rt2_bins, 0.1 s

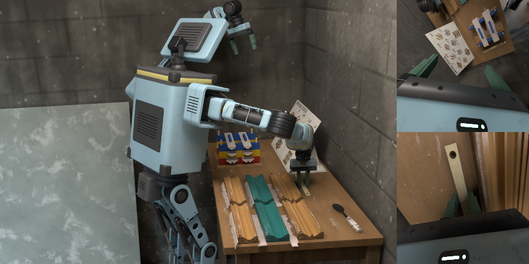R 337 -500 15, -9 -12 -99, -80 60 0, 23. L 383 -82 589, 14 -25 -96, -13 96 -26, 110. Base. Camera -1063 -1613 877, 56 76 -32, 79 -61 -5

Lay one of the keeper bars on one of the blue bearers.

0 128 128 128 128 128 128 255 128 128 128 128 128 128 0 128 128 128
